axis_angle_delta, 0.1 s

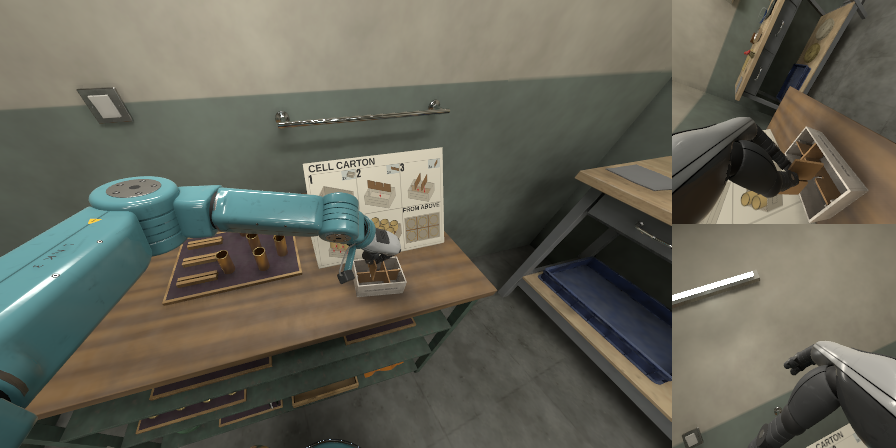R 426 3 592, 34 90 -26, 91 -25 34, 96, tips 15 -12 123, 21 106 124, 4 106 125. L 510 -34 111, 29 12 -95, -34 94 1, 0, tips 15 -37 124, 17 -51 125, 6 -44 67. Base. Camera 153 12 544, 73 10 -67, 14 -99 0

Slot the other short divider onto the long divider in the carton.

right position: 0.0 0.0 0.0
left position: 0.1 -0.1 -0.3; rotation: -0.89 -0.43 0.17 4.4; thumb: 0.1 -0.6 -0.2; index: 0.1 0.5 -0.2; middle: 0.0 0.0 0.0
base: 0.0 0.0 0.0
